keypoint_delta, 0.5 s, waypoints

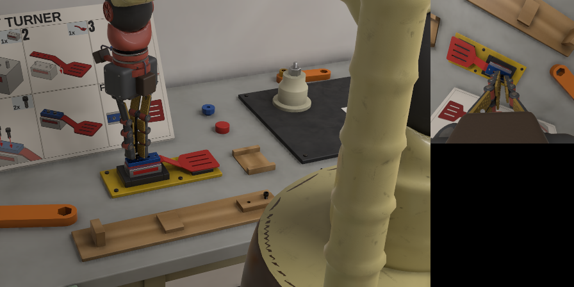R -134 702 1176, 1 100 -1, -63 0 -78, 8. Camera 1594, 2 51 86, 100 -3 0

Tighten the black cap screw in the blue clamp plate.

R501501500511499511489499490
